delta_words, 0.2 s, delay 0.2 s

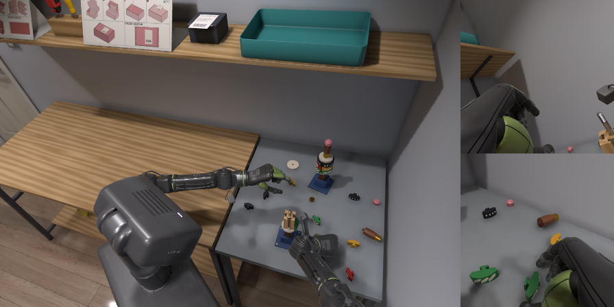R 240 1098 568, 3 84 54, 100 0 -5, 38, tips 15 11 124, 15 83 126, 6 43 74, -9 40 66, -21 39 59. L 102 898 677, 82 57 -12, -57 82 -5, 30, tips 15 -15 124, 15 -78 126, 6 -44 74, -10 -40 66, -22 -39 60. Base. Camera 1889, -8 72 69, 99 11 0

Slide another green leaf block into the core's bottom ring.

R down 8 near 1 tipaway 0 close 2t500501500i500499500m500500499r499500500l500500500 L right 0 open 1t500500500i500500500m500500500r500500499l501499500
